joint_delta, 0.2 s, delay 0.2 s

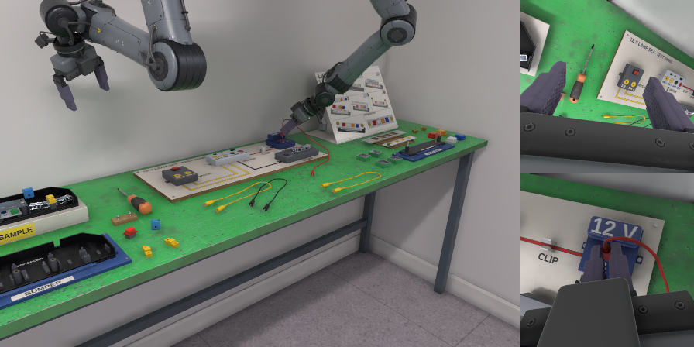R joints 1 47 -38 76 -19 4 31, 433 -324 877, 54 44 -72, 63 -78 0, 11. L joints -26 -9 27 139 74 -115 113, 216 366 1098, 36 -19 -91, 45 -82 35, 94. Torso joints 674. Base. Camera -950 412 1320, 84 -39 -37, -41 -91 2

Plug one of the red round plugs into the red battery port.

R507485493471503513487490
